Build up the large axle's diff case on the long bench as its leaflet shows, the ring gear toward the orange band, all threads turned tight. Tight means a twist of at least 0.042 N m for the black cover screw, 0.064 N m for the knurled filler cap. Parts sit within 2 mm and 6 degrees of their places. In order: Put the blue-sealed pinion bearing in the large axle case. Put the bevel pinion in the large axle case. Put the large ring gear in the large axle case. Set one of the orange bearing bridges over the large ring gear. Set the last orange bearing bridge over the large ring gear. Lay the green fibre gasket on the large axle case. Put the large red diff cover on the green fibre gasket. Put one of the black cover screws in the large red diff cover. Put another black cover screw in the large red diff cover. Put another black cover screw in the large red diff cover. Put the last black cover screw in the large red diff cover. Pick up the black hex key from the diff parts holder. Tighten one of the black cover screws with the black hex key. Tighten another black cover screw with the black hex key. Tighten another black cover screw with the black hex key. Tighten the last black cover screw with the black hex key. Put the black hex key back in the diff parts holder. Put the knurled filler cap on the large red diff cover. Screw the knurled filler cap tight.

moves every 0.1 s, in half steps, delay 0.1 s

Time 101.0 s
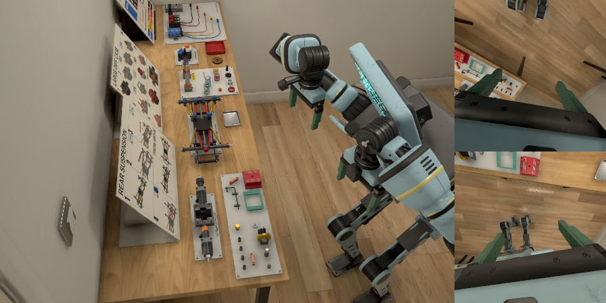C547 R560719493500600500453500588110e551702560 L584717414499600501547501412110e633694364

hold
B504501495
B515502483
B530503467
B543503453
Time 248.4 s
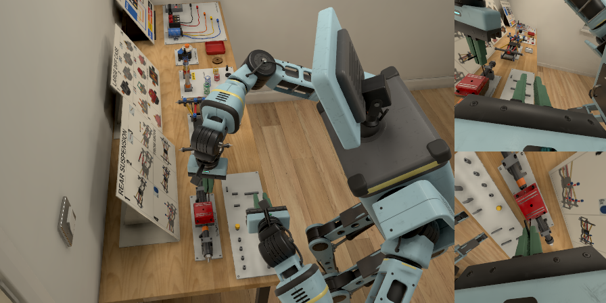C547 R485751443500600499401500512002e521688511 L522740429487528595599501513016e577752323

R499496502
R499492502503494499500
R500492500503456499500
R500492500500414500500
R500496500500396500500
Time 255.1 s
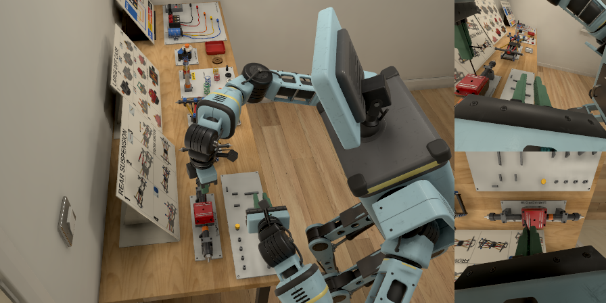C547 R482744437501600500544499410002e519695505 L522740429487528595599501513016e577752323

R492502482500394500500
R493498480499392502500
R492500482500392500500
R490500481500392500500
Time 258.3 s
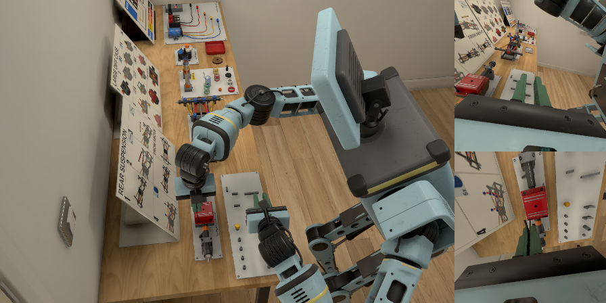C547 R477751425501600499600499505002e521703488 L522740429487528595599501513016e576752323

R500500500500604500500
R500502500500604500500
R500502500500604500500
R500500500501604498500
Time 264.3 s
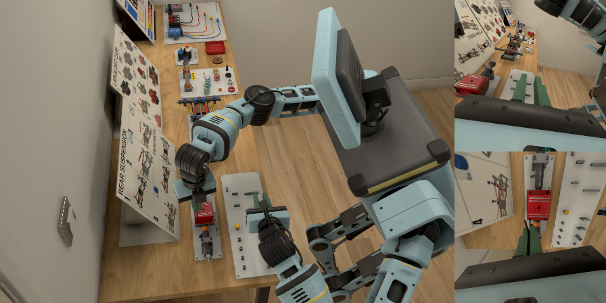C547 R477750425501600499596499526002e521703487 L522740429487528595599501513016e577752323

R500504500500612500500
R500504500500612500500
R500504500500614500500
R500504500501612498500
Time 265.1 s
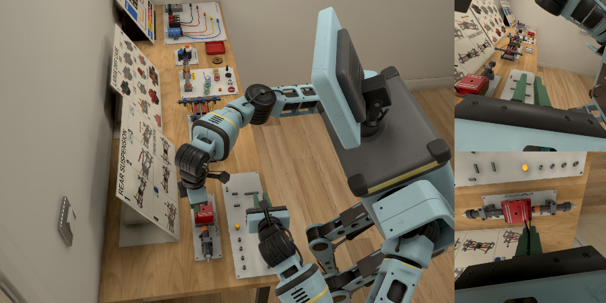C547 R477751425501600499517499401002e522702487 L522740429487528595599501513016e577752323

R500502500500612500500e503488499
R502502501500612500500
R502502501500612500500
R502502501500610500500
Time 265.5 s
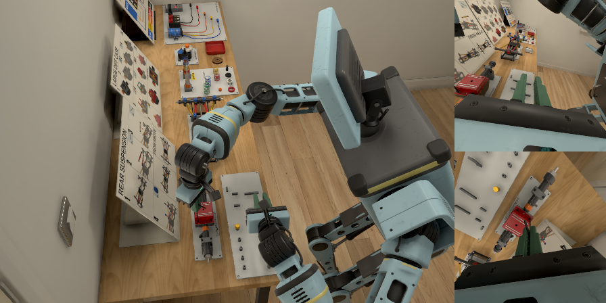C547 R477751425501600500438500422002e522700487 L522740429487528595599501513016e577752323

R500502500500610500500
R500502500500610500500
R500502500500610500500
R500502500500602500500
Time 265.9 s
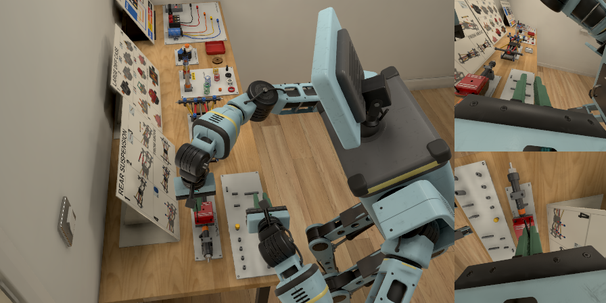C547 R477751426501600500400501493002e522699487 L522740429487528595599501513016e577752323

R500502500500562500500
R500502500500522500500
hold
hold
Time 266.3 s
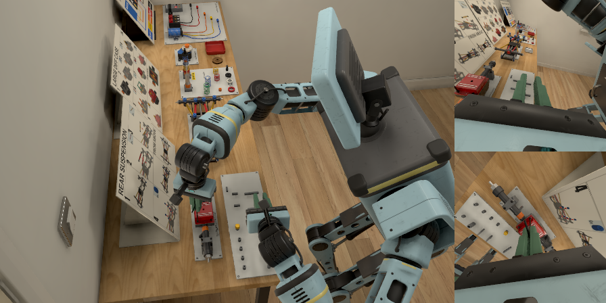C547 R477751425501600500405501532002e523698487 L522740429487528595599501513016e577752323

R500498500500500500500
R500494500500494500500
R499492502500454500500
R499492502498412499500
R500498500500394500500
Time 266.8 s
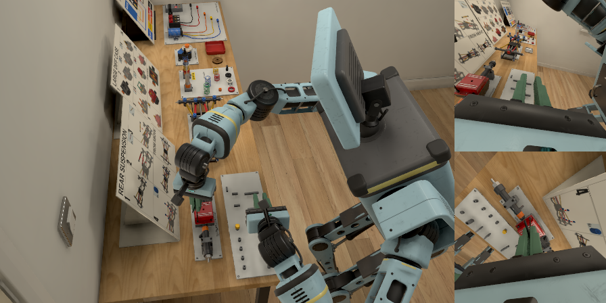C547 R477750426501600500402501518002e523698487 L522740429487528595599501513016e577752323

R499502497500390500500
R499502497500390500500
R500500500500390500500
R500500500500390500500
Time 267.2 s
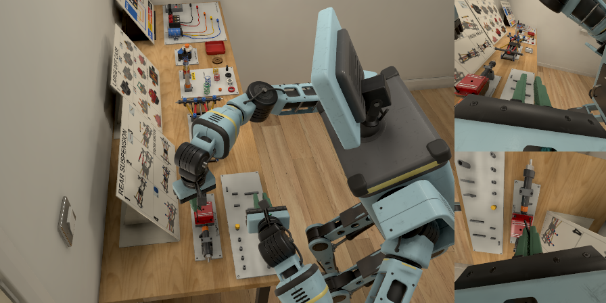C547 R477750425501600499420501440002e522700487 L522740429487528595599501513016e577752323

R498500499500390500500
R499500497500390500500
R501500498500390500500
R503500499500390500500
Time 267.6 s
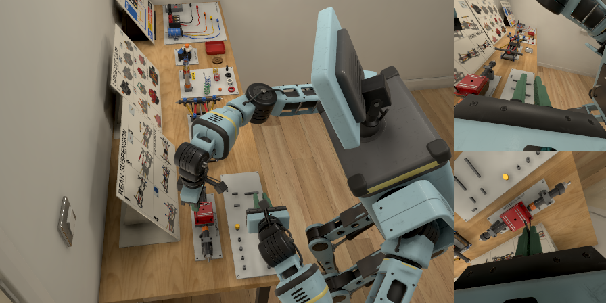C547 R477750425501600499490500400002e522701487 L522740429487528595599501513016e577752323

R500500500500390500500
R500500500500390500500
R501500498500390500500
R500500500500390500500
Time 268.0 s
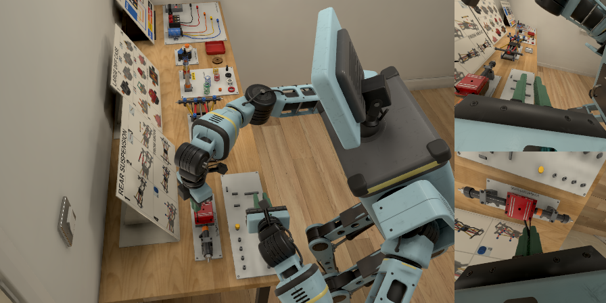C547 R477750425501600499567499426002e522702487 L522740429487528595599501513016e577752323

R502500501500390500500
R502500501500390500500
R500500500500390500500
R500500500501390498500
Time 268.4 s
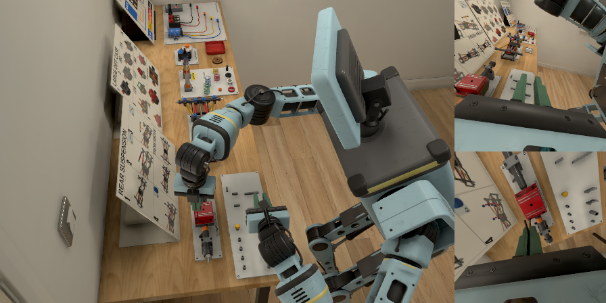C547 R477750425501600499600499499002e521703488 L522740429487528595599501513016e577752323

R502500501501390498500
R502500501500390500500
R500500500500390500500
R499500502500390500500
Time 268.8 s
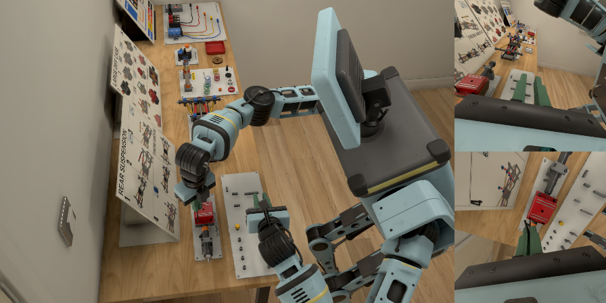C547 R477750425501600500567499574002e521704488 L522740429487528595599501513016e577752323

R500500500500390500500
R499500502500390500500
R500502500500398500500
R500506500500436500500
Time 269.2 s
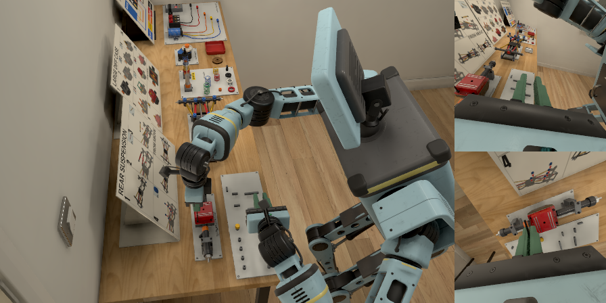C547 R477750425501600499491501600002e521705488 L522740429487528595599501513016e577752323

R500512500500484500500
R500510500500542500500
R501506498500588500500
R501504498500608500500
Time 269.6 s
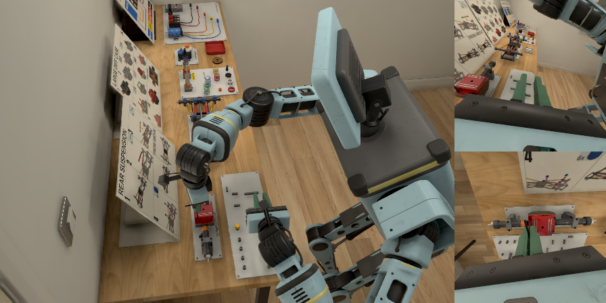C547 R477751426501600499477501597002e521705488 L522740429487528595599501513016e577752323

R501504498500612500500e501492498
R500502500500612500500
R500502500500612500500
R500502500500612500500
